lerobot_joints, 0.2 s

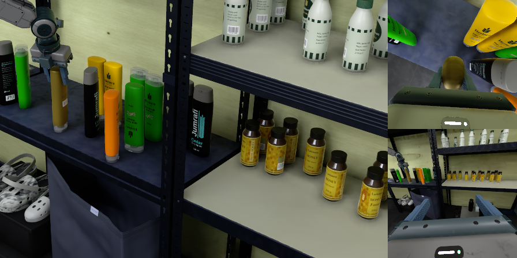R joints -13 29 67 -49 71 -125, 410 -342 208, 53 84 -7, 85 -53 5, 110. L joints -20 56 72 44 -49 58, 329 748 174, 14 30 -94, 90 -44 0, 40. Torso joints 886. Camera 433 -1101 945, 15 88 -45, 99 -15 5
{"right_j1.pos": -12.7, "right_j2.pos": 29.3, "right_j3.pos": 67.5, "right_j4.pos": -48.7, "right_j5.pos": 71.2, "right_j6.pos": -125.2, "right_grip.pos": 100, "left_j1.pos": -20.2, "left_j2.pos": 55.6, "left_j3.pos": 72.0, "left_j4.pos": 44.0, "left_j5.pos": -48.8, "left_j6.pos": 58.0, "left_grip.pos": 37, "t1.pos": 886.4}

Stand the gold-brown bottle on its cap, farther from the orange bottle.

{"right_j1.pos": -12.7, "right_j2.pos": 29.3, "right_j3.pos": 67.6, "right_j4.pos": -48.7, "right_j5.pos": 71.1, "right_j6.pos": -125.1, "right_grip.pos": 100, "left_j1.pos": -20.1, "left_j2.pos": 55.4, "left_j3.pos": 71.6, "left_j4.pos": 44.4, "left_j5.pos": -48.4, "left_j6.pos": 57.5, "left_grip.pos": 61, "t1.pos": 886.2}
